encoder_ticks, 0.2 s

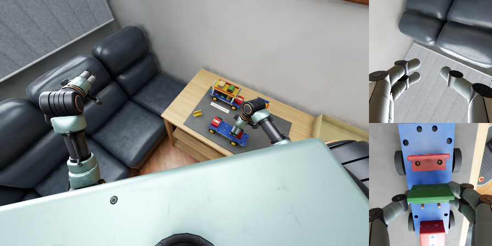R joints -10 36 105 37 -93 -127, 362 -387 858, -3 4 -100, -72 70 5, 49, tips 0 -33 145, 12 33 147, -12 33 146. L joints 10 14 129 -1 -76 -44, 592 312 1183, 89 17 -43, -37 82 -44, 31, tips 0 24 145, 12 -24 147, -12 -23 146. Torso joints 821. Base. Camera 115 -14 1563, 45 -9 -89, -21 -98 0
1930,2452,3239,2470,989,600,49,0,-33,145,12,33,147,-12,33,146,2159,2211,3521,2034,1183,1546,31,0,24,145,12,-24,147,-12,-23,146,821,0,0,2048

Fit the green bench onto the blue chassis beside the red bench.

1927,2444,3230,2459,1002,588,34,0,7,127,12,0,136,-12,1,135,2159,2211,3521,2034,1183,1546,30,0,24,146,12,-24,148,-12,-23,146,821,0,0,2048
